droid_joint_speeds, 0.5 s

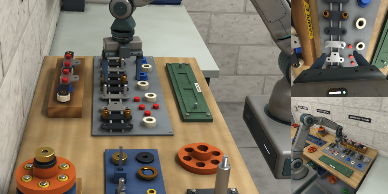R joints 4 30 -10 96 6 54 66, 576 -105 89, -1 0 -100, -99 -14 1, 90. Torso joints 516. Base. Camera 643 1260 698, -9 -89 -44, -100 8 5

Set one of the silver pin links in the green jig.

[0.02, 0.12, -0.05, -0.12, 0.06, 0.02, 0.14, 0.18, 0.000, 0.000, 0.000, 0.000]
